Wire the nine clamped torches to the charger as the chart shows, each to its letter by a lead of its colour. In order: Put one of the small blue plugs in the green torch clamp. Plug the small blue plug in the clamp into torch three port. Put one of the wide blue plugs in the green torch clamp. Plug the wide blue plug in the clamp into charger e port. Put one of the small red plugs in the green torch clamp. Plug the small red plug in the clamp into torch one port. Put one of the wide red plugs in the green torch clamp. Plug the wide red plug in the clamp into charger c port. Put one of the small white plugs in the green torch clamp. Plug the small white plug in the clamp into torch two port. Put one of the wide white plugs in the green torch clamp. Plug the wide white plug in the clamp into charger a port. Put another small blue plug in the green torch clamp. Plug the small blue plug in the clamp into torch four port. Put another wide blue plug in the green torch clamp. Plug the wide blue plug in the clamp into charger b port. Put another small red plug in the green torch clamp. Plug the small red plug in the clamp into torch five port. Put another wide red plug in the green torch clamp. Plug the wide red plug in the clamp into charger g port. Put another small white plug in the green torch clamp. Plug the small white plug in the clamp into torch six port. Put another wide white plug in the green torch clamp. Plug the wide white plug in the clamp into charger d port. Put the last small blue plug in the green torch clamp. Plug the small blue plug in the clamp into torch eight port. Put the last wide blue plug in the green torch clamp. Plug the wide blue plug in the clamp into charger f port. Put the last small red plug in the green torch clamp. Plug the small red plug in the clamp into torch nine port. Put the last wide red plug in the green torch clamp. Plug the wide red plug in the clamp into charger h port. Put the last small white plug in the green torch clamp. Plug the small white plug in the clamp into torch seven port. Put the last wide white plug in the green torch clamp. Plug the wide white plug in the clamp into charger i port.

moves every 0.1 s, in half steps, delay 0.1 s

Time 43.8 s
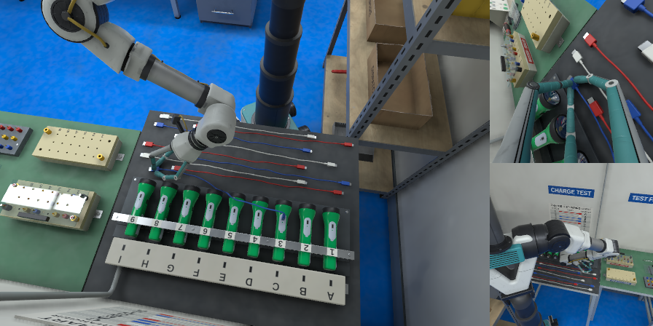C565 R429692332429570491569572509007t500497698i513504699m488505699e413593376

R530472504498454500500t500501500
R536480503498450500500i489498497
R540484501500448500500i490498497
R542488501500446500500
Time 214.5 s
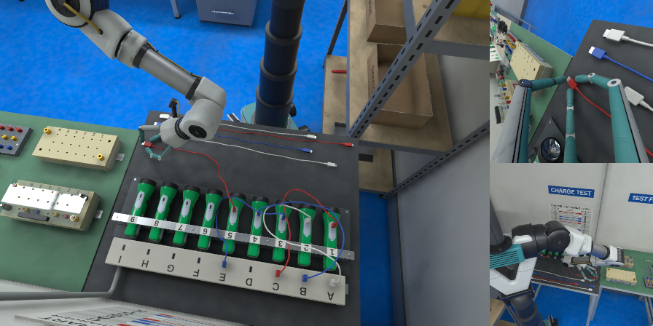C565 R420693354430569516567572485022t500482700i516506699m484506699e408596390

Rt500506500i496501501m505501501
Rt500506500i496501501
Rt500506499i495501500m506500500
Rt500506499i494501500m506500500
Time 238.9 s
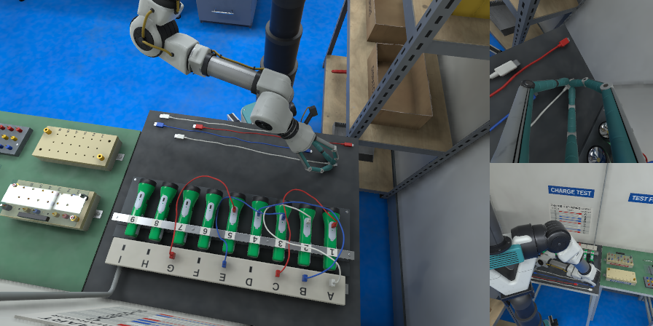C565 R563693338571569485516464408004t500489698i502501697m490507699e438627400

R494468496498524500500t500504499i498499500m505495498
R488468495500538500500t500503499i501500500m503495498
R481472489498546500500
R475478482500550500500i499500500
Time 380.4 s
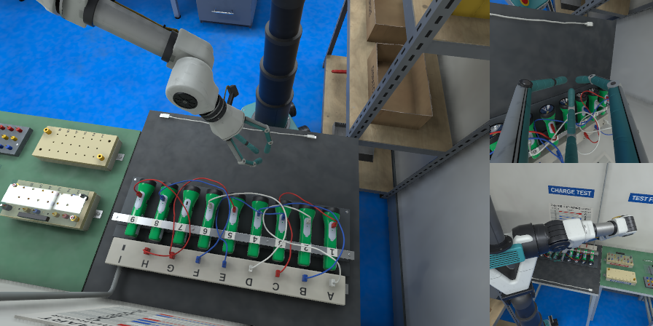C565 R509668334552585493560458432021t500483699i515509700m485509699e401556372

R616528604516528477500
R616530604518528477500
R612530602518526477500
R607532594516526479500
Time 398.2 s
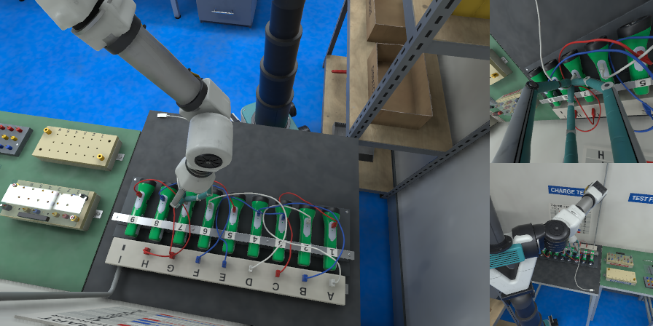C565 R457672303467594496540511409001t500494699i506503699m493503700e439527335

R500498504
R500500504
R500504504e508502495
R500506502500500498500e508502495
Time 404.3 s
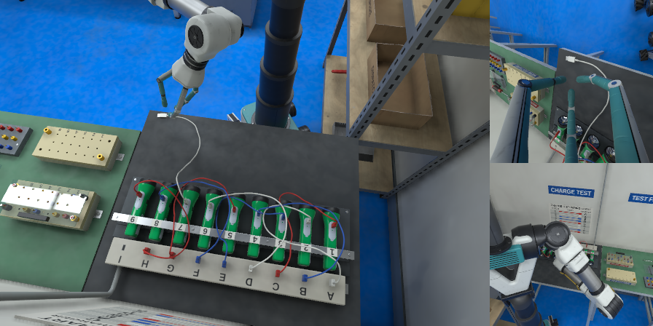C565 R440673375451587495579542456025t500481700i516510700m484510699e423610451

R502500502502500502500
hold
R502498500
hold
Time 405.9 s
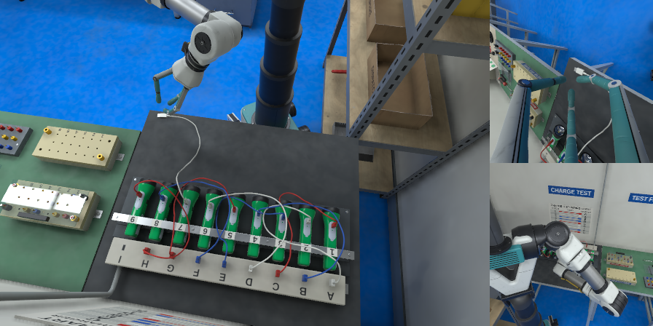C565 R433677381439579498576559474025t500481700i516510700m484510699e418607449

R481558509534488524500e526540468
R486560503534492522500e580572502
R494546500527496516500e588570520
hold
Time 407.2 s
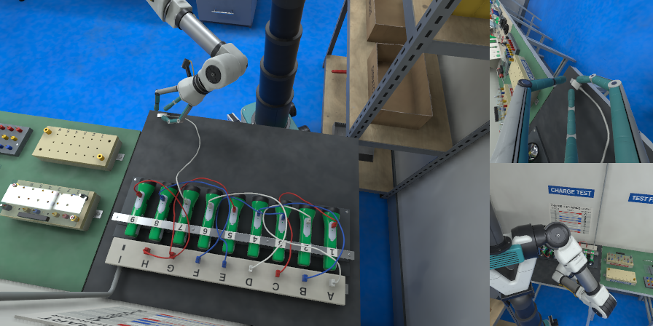C565 R428690383428569505569572496025t500481700i516510700m484510699e428616448

R502518500
R502512500
hold
R500506500
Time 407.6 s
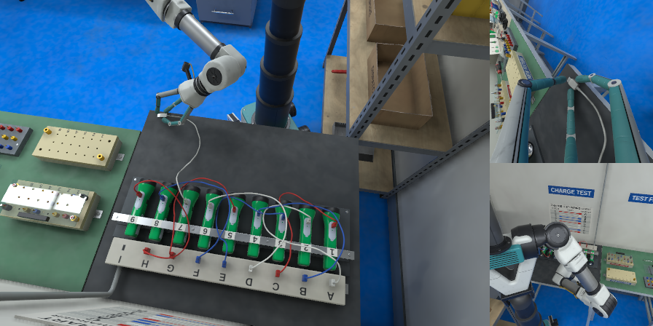C565 R428693382428569503569572497023t500481700i516507699m484507699e427616448

Rt500504500i498502501m502502501
Rt500506500i496501501m504501501
Rt500506500
Rt500506500i495501501m504501501
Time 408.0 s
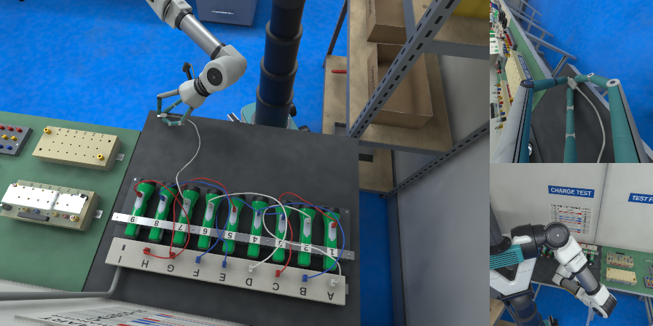C565 R429693382428569503569572497017t500486700i515504699m486505699e428616448

Rt500506500i495501501m505501501
Rt500506500i498503501m501503501
Rt500506500i499504500
Rt500502499i495501499m504501499
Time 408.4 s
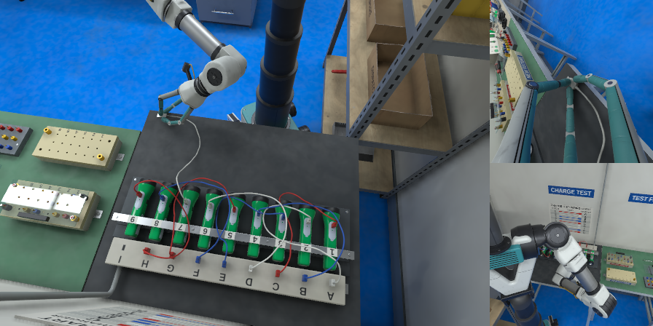C565 R429693382428570503569572497010t500493700i513503700m487504700e427616448

Rt500505497i489498497m510498497
Rt500506497i487497496m512497497
R500500500m511497497
R500492500i489498497
R500484500500498500500
R500472496500488500500t500504499
R499466488500476500500t500502499
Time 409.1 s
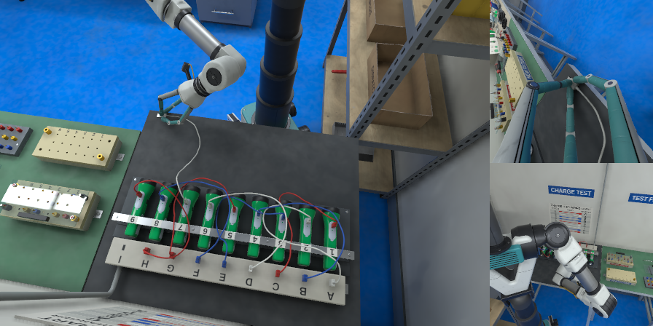C565 R428693382428570503570572498006t500497698i512504699m488504699e427616448

R498468476500464500500
R493474464500458502500
R493480454500454502500m511498497
R492484448500452500500
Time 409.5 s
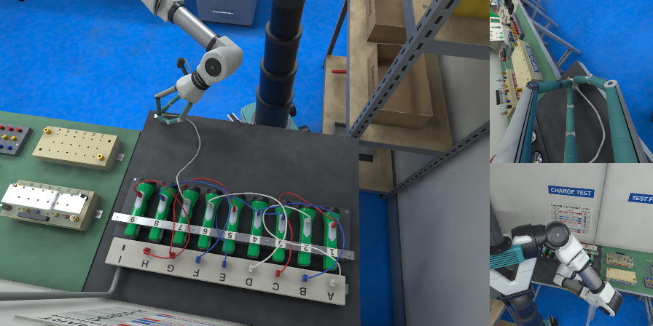C565 R428688378429570492569572508006t500497698i512504700m488504699e421610447

R490488445500450500500
R490490445500450500500t500501500i488497496m511497496
R490490443498450500500
R490490443498450500500
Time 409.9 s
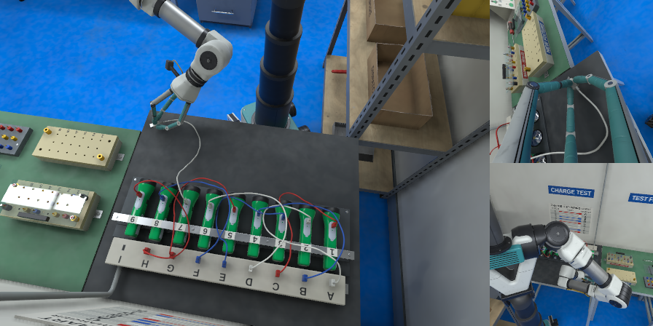C565 R426686369433569473564572526006t500497698i512504700m488504700e411602442

R488490441500450500500
R488492441500450500500m512498496
R487494439500450500500
R487498439500450500500
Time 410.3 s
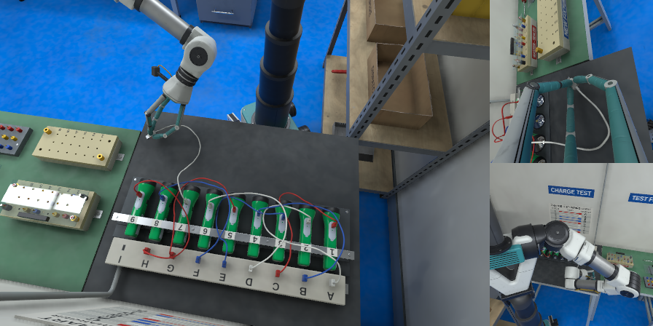C565 R424685358442569456555572541006t500496698i512504700m488504699e402591434

R485502435500450500500
R485504435500450500500
R485506433500450500500
R487506433500450500500t500501500e474420416
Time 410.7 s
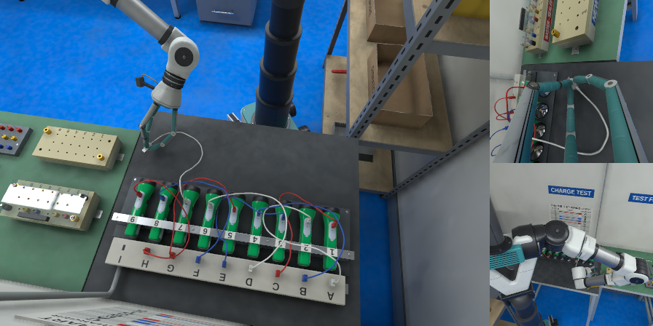C565 R422685348456569442542573555006t500496698i512504700m488505699e395579425

R487506437500452500500i487498496e482406361
R489508439500454500500e498400314
R487506437500454500500e517402296
R485506433500454500500e531416321
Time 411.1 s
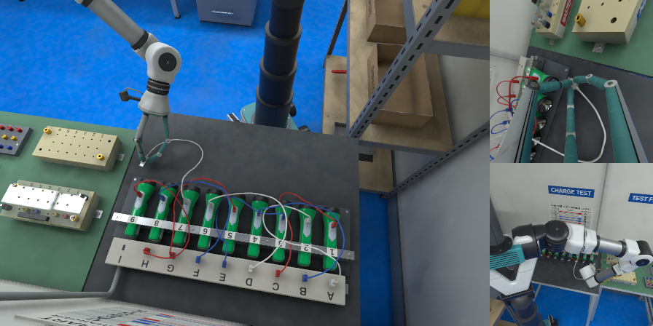C565 R421686337472569433526573563006t500496698i512504700m488505699e391565407

R484502445502462500500e529440376
Re521464428
R495498486
hold
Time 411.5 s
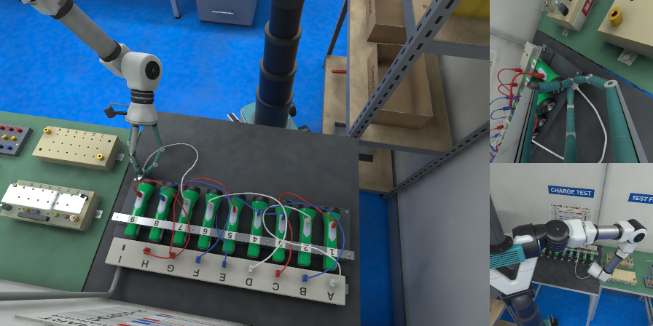C565 R419688327488569429512572568006t500496698i512504700m488505699e395554383

R502496500
hold
Rm513498496
hold
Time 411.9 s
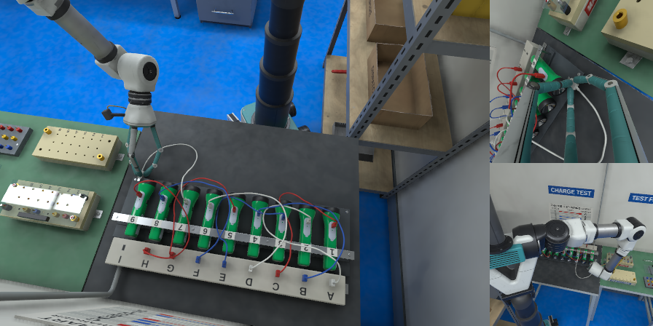C565 R419688327488569429512572568006t500496698i512504700m488505699e396554382

hold
R502496504
hold
hold
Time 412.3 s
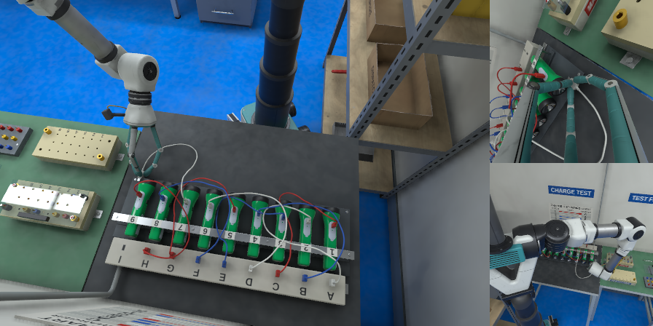C565 R419688327488569429512572568006t500497698i512504700m488505699e396554382

hold
R500498500498498500500
R498506494492498503500i486498496
R497516490486500503500
R499520490
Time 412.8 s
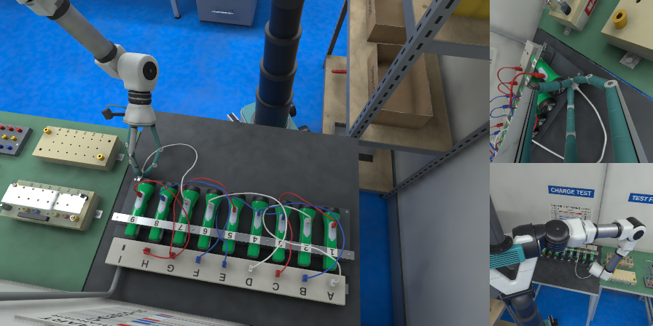C565 R419688327489568428511573568006t500497698i512504700m488505699e395554383

R501518492i490499497m510498497e492550555
R503512492496500500500i497499499m503499499e500528520
Rt500499500i501500500m499500500e500510504
Rt500498500i501501500m499501500
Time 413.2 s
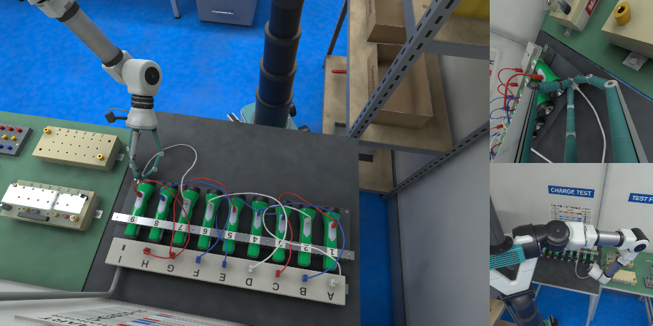C565 R419691325488564425510576564007t500497698i513505700m488505700e393562394

R500498502t500497500i501501500m499501500
Rt500497500i502502500m498502500
Rt500493500i505504500m496504500
Rt500489501i507507500m493507500
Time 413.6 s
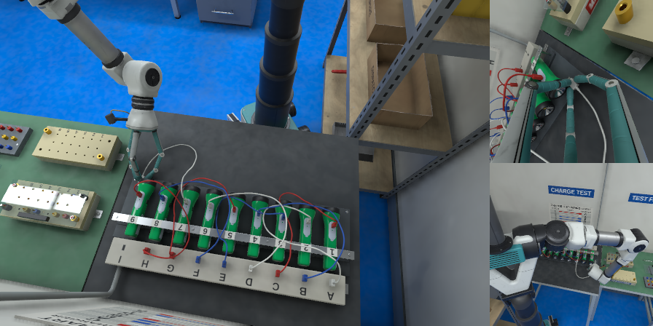C565 R419691325488564424511577563011t500493698i514505700m486505699e393563394

Rt500490501i507508500m493508500
Ri506508501m493508501
Ri504508501m494508501
R502494504t500499500i504508501
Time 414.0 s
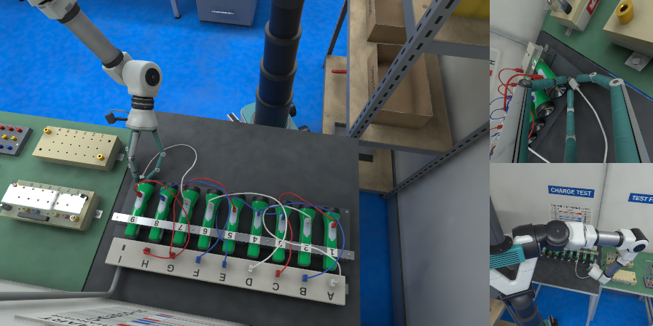C565 R419691325488564424510577563026t500482699i519508698m481508698e393563394

R500488506500500500500t500501500i500504501m499504501
R501490514494500502500t500501500i497501501m502501501e502502496
R504494522486500503500i497499501e500526522
R506500528478500504500i497497500m503498500e499550546
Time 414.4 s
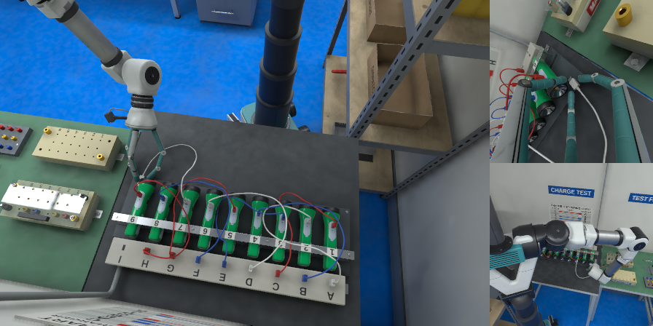C565 R419690325487564424510577563029t500482699i519512699m480512699e393561392

R508502531476498504500t500501500i499499500m501499500e500556556
R508502523482498503500t500505498i494496498m506497498e501544542
R507500514t500499500i499500500m502499500
hold
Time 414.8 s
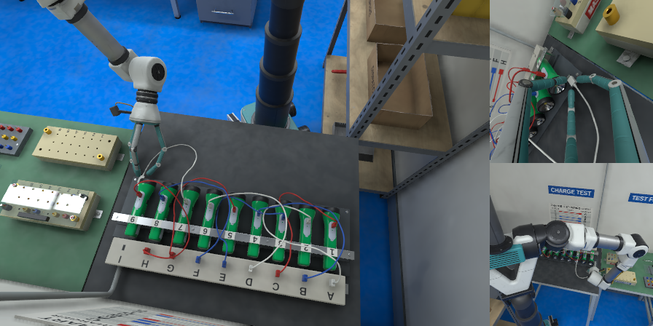C565 R419689329487555417508584554022t500484699i515509699m484510699e393568399

R504498502498500500500
R502498502
hold
Rt500502500i499499500m501499500
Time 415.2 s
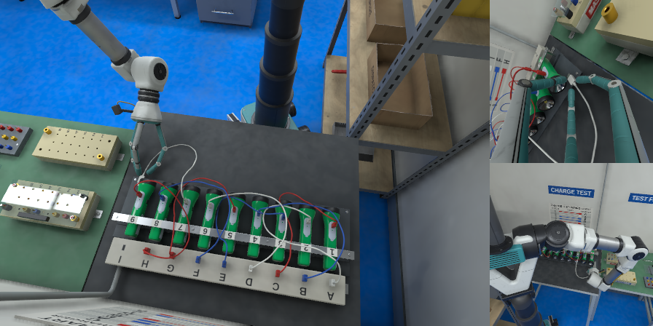C565 R420689329487553416508585552023t500482699i515509699m484509699e393570401

R504504500500506500500t500503499i496498499m503498499
R508510499500510500500t500507498i491494497m508495498
R508516499500510500500t500499500i501500500m499501500
R506518500t500502500i498499500m502499500
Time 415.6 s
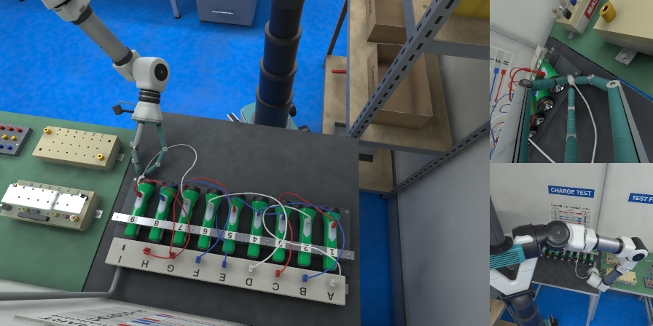C565 R420690329485553416509585552014t500486698i511507698m488507698e394571402

Rt500498502i504502502m497502502
R502508500
R502502500
Rt500503500i498500501m501500501
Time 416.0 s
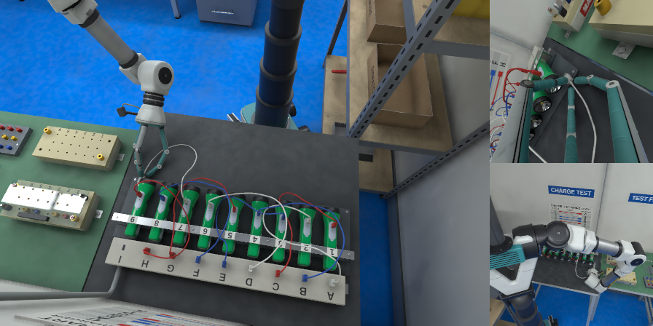C565 R420693329482553417511585552015t500485700i512506699m488506699e394575405

Rt500506500i496499501m503499501
Rt500506499m504499500
Rt500501500i494498500m505498500
Ri494497500m505498500
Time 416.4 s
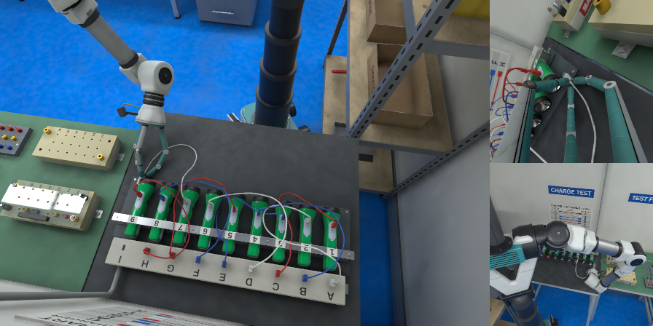C565 R420693329483553417511585552009t500489700i509505700m490505700e394575405

Ri494497499m504498500
Rt500503499i497498498m502499499
Rt500508498i492496496m507497497
Rt500512496i486493494m512494495
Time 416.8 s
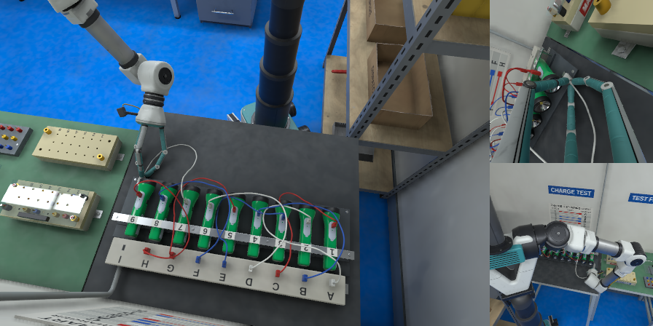C565 R420693329483553417511585552005t500488700i507504700m493503700e394575405

Rt500513495i484491493m514493494
R502498502
R502492506t500511496
R503488512
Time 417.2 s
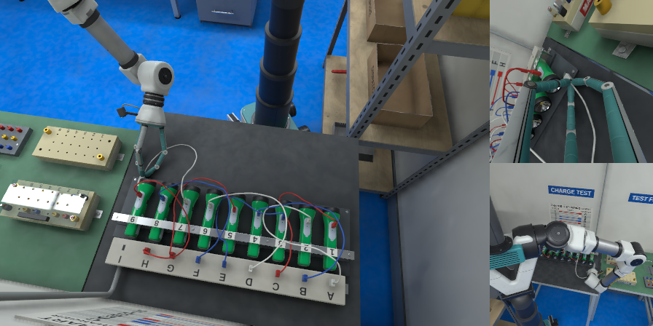C565 R420693329482553417511585552001t500492698i506503700m494502699e394575405

R505480518
R506476522
R506470524
R506470524t500506498i487493494m511495495e496472476
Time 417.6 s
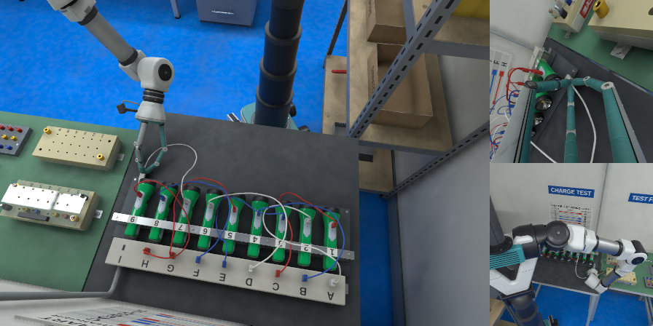C565 R420691331483553417511585552000t500493698i506503700m494502699e394573404

R505476520t500505499i489494496m509496497e498478478
hold
hold
hold
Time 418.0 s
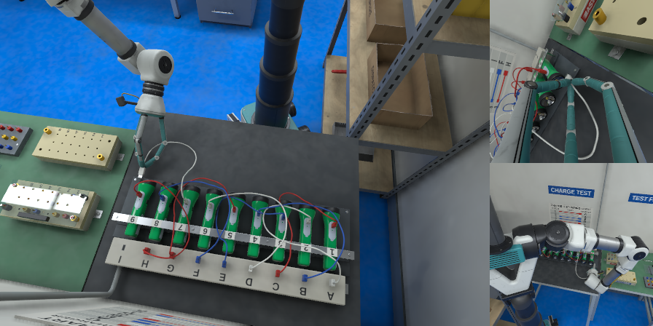C565 R421687334483553417510585552001t500493698i506503700m494502699e393569401

hold
hold
Re501498490
Re504496474
Re507494461
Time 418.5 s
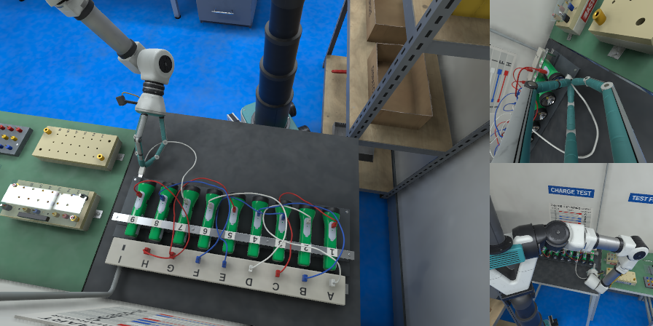C565 R421687335483553417511585552001t500493699i506503700m494502699e393569401

Re509494455
Re509492457
Re509494461
Re509494463
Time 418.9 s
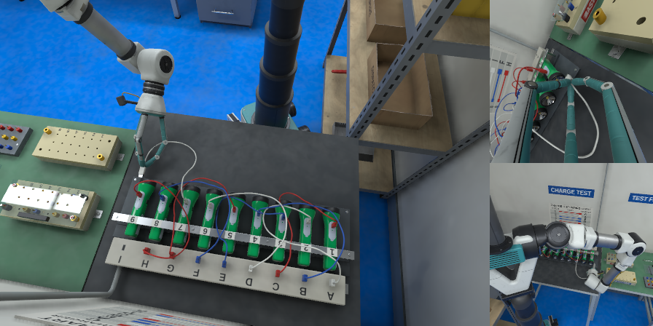C565 R421687335483553417510585552001t500493699i506503700m494502699e394568395

Re510496467
Re508494469
R500498500500502500500e508498473
Re508498475
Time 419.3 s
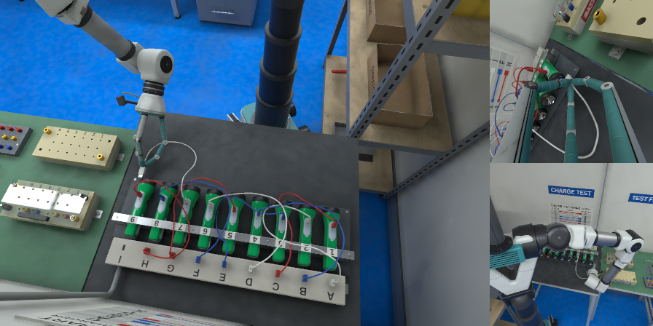C565 R421687334483553417511585552001t500493699i506503700m494502699e396568389

hold
Re508498477
hold
Re508496475
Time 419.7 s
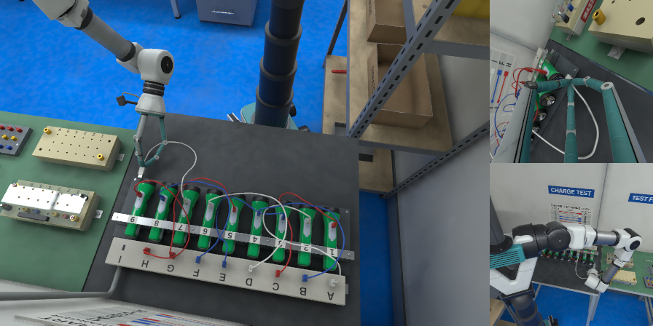C565 R421687334482553417511585552001t500493699i506503700m494502699e397567386

hold
R502496502e510500475
Re508498477
hold
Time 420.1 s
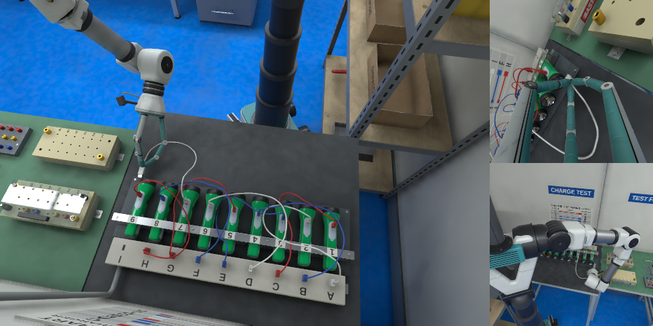C565 R421687334482553417511585552001t500493699i506503700m494502699e398567383

Re508498479
R503486514502504498500
R509460537507510491500
R512432555513518483500
